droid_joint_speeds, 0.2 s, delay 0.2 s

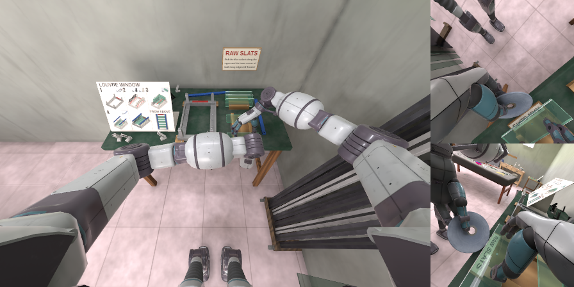R joints 67 37 -72 67 109 -75 -74, 672 -175 50, -20 2 -98, -11 99 4, 87, tips 22 4 153, 33 111 155, 9 112 154. L joints 58 14 -84 103 35 -82 -106, 541 -176 46, 79 -25 -56, 58 -3 82, 0, tips 20 -46 153, 34 -66 155, 8 -64 153. Torso joints 556. Base. Head 0 54. Camera 110 1 727, 58 0 -81, 0 -100 0

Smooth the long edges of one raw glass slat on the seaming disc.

[0.00, 0.00, 0.00, -0.01, 0.00, 0.00, -0.01, 0.39, -0.007, 0.001, -0.001, 0.000, 0.000, 0.000, 0.000, 0.000, 0.000, -0.02, 0.01, -0.01, -0.01, 0.01, 0.01, 0.00, 1.00, -0.003, 0.032, 0.012, 0.005, -0.013, 0.005, 0.004, -0.014, 0.008, 0.000, 0.000, 0.000, 0.00, 0.00, 0.00]
